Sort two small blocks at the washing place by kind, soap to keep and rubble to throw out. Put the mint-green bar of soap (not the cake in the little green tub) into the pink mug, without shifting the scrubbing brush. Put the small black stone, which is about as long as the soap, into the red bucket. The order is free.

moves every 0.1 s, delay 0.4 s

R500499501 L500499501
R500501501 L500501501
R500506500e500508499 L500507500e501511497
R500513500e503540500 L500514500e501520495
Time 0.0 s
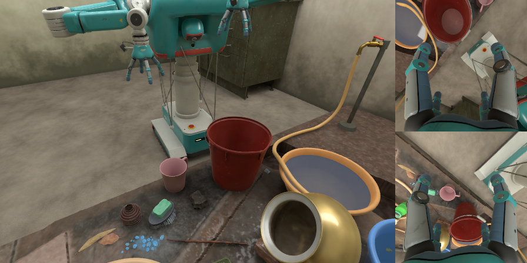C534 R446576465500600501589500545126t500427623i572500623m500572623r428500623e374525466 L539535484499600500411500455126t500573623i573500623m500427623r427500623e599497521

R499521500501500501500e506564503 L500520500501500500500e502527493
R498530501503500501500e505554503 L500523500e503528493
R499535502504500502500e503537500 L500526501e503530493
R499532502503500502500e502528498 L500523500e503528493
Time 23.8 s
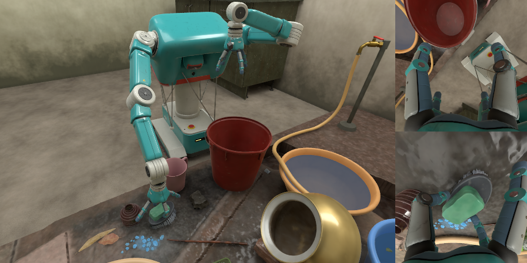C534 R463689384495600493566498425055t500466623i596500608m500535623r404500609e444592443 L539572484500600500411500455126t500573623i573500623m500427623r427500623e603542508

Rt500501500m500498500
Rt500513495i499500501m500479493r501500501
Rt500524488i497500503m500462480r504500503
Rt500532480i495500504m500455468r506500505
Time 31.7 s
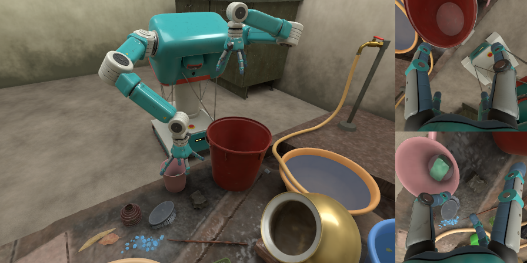C534 R489658408504600493549492413053t500467623i593500611m500533623r406500610e433560432 L539572484500600500411500455126t500573623i573500623m500427623r427500623e603542508

R504499494i502500498
R501498499499500500500i502500498
Ri502500498
hold
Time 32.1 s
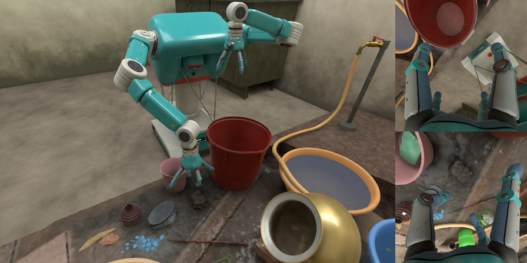C534 R498659397507599490552488416053t500467623i592500612m500533623r405500609e442566433 L539572484500600500411500455126t500573623i573500623m500427623r427500623e603542508

hold
Ri507500494
Rt500494502i504500497m500506502r503500503
Rt500481504i496500503m500519503r510500508
Rt500472502i484500510m500531502r518500512
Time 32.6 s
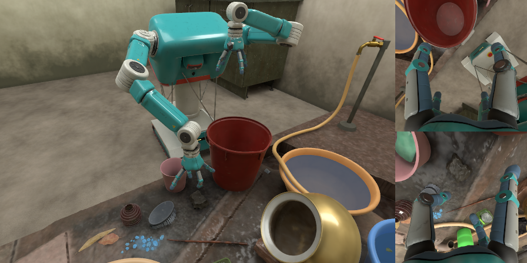C534 R498659396507599489552487416053t500467623i590500614m500533623r404500608e442566433 L539572484500600500411500455126t500573623i573500623m500427623r427500623e603542508

Rt500469498i481500511m500532498r520500512
Ri485500508m500522497
Rt500488497
hold
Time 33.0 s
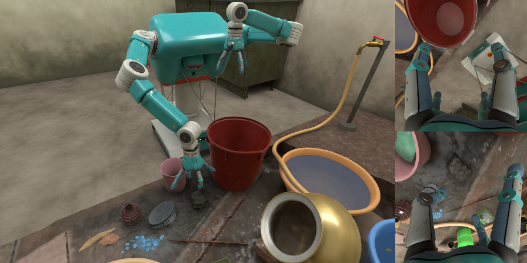C534 R498659396507599489552487416077t500454626i591500613m500545626r410500613e442566433 L539572484500600500411500455126t500573623i573500623m500427623r427500623e603542508

Ri499500500m500502499
R500500501t500505500i495500500m500497499r505500500
R501508501t500511500i490500500m500491500r510500501
R502517502501500500500t500510503i486500504m500486504r515500504
